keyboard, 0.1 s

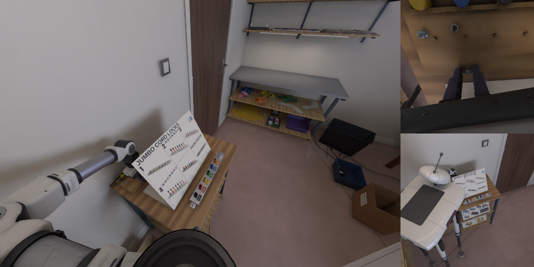R -305 651 383, 7 100 -3, 31 1 95, 19. Base. Camera 681, 0 66 75, 100 0 0

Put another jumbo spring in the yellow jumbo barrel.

> r1 x19
